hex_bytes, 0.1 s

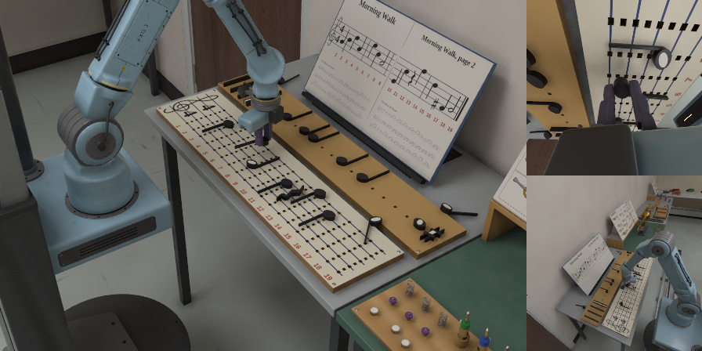R -1 992 1445, 0 100 0, -66 0 -75, 20. Base. Camera 1038, 0 61 79, 100 1 0

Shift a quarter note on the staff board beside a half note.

7D784083F8028007D9CD5800800800
